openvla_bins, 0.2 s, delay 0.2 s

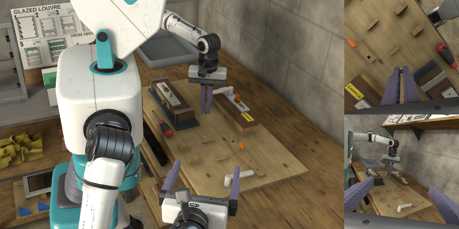R 80 128 927, 23 -48 84, 97 9 -22, 128. L 123 -19 1458, 0 83 56, -99 -9 13, 8. Base. Camera 933, 0 -83 -56

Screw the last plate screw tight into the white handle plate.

128 128 128 128 128 128 255 112 116 144 128 104 110 0 128 128 128
